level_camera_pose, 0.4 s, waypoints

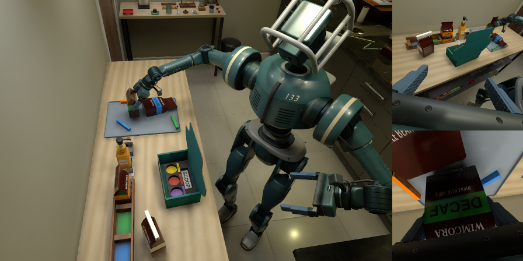R -301 895 1070, -61 77 -17, 28 1 -96, 95. L 307 646 395, -77 51 39, 45 0 89, 110. Base. Camera 997, 3 72 70, 100 -5 0
R425724517439577483528501404095 L577662349423551539545500589110 B500500500

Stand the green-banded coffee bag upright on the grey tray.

R425730517439577483528501404110
